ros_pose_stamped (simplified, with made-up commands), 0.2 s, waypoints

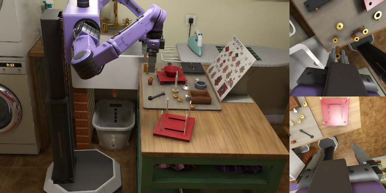R 351 -411 310, 0 0 -100, -21 -98 0, 94. L 414 252 117, 0 0 -100, -67 -74 0, 17. Base. Camera 137 -1675 851, 13 87 -48, 99 -12 4
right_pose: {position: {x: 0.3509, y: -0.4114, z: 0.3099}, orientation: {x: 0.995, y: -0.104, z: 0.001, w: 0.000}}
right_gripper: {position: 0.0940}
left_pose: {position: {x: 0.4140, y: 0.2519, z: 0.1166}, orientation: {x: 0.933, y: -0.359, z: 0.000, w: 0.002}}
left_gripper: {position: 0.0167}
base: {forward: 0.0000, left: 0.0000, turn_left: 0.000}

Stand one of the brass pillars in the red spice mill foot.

right_pose: {position: {x: 0.3519, y: -0.4125, z: 0.3091}, orientation: {x: 0.995, y: -0.104, z: 0.001, w: 0.000}}
left_pose: {position: {x: 0.4323, y: 0.1959, z: 0.1445}, orientation: {x: 0.908, y: -0.419, z: -0.003, w: -0.001}}
left_gripper: {position: 0.0000}
